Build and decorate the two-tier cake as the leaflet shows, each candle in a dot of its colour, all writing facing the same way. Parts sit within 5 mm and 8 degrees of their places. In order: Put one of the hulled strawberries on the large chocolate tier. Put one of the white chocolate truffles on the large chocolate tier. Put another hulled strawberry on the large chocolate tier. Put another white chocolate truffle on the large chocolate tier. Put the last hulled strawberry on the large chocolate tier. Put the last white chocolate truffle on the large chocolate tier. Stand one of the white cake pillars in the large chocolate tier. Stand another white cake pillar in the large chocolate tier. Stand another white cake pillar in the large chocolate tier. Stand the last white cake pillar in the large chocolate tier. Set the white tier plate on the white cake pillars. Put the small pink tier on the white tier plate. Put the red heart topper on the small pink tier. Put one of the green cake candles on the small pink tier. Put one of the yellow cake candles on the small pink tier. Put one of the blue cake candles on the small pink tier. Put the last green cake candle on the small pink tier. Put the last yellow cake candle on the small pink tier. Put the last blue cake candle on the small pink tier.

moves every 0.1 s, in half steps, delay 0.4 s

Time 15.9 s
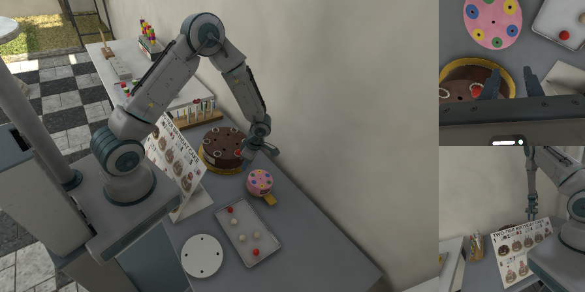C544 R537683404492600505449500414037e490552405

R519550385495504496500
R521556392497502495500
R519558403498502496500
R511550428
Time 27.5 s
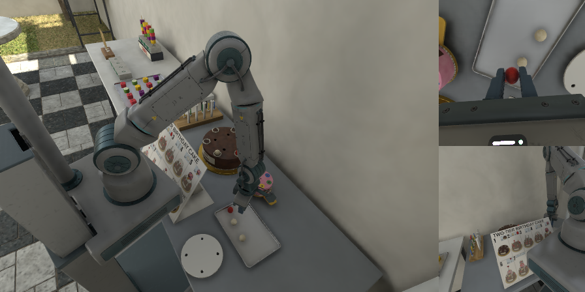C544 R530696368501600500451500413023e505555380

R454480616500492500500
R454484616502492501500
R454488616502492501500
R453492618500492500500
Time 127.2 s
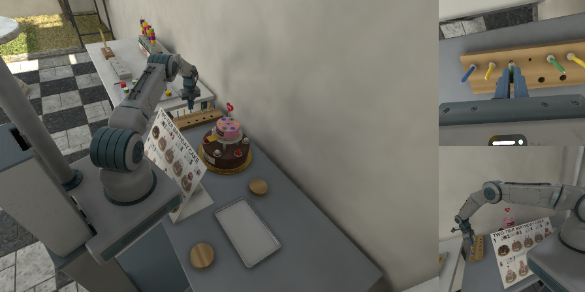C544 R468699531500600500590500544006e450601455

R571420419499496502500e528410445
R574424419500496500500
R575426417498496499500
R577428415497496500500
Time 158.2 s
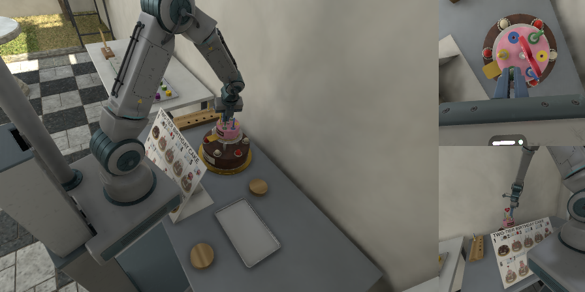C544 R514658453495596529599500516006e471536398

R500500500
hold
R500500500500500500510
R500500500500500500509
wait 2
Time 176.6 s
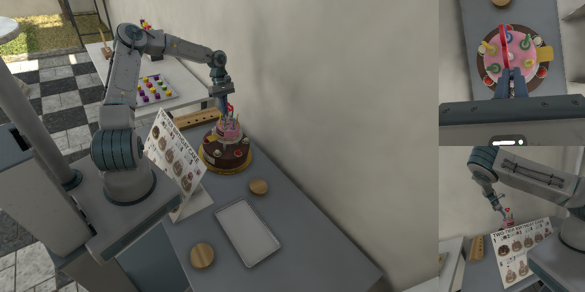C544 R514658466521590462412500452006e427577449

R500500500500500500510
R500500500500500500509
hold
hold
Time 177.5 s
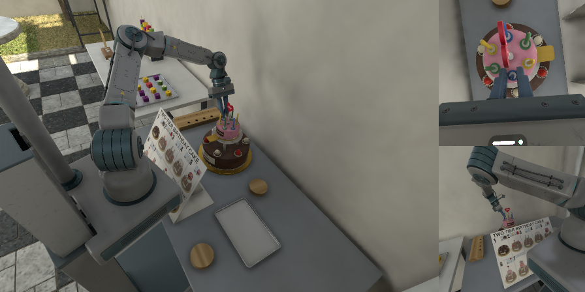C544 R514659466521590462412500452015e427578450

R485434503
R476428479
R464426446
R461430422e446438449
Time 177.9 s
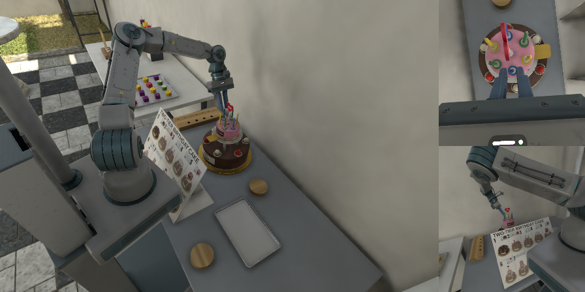C544 R513653468521590462412500452015e426575448

R461440412e444442445
R466456419
R475478440
R484494463
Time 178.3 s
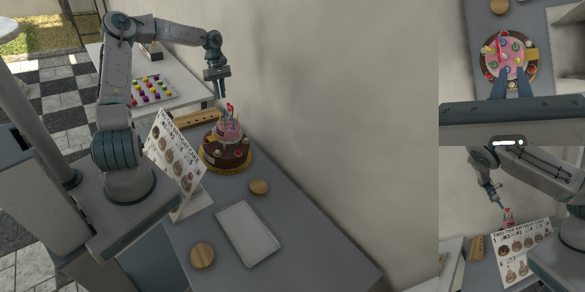C544 R507637465521590462412500452015e420565442

R494502485
R498502496
hold
hold
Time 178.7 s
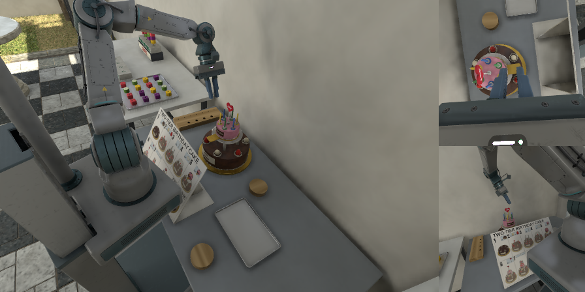C544 R500627448521590463412501452015e410554431

R502500501499500502540
R502500501499500502540
R500500500500500500540
R498500499500500500525
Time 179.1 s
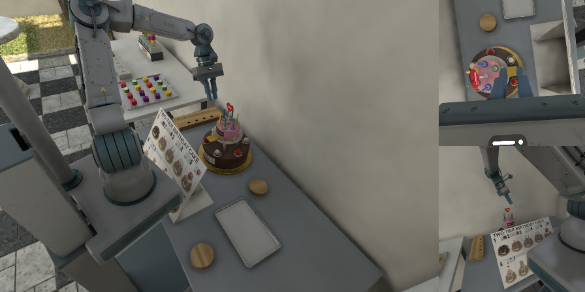C544 R499627446521590462412500452015e409553430

hold
hold
hold
hold
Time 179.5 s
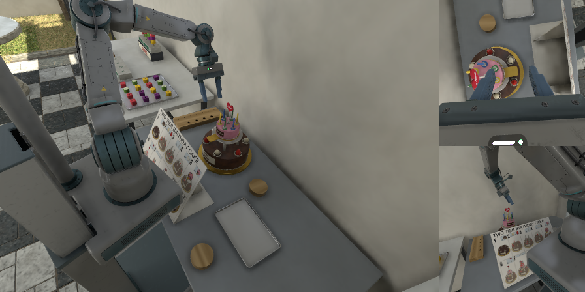C544 R499627447521590462412500452066e409554430

hold
hold
hold
hold
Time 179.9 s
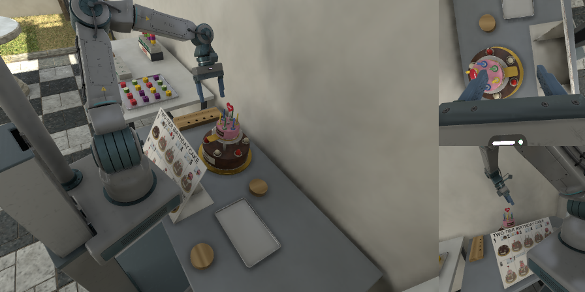C544 R499627447521590462412500452080e409554430

hold
hold
hold
hold
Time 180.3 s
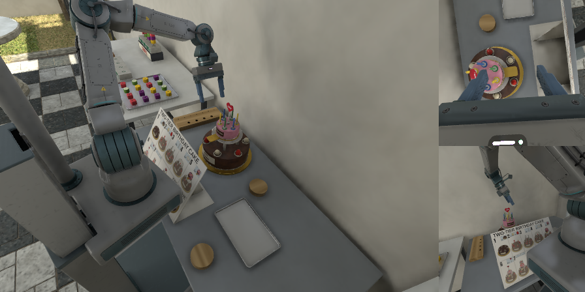C544 R499627447521590462412500452080e409554430

hold
hold
hold
hold
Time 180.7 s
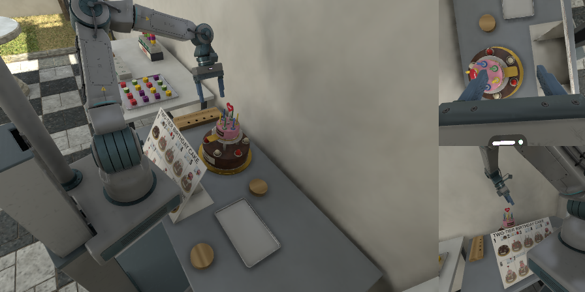C544 R499627447521590462412500452080e409554430

done
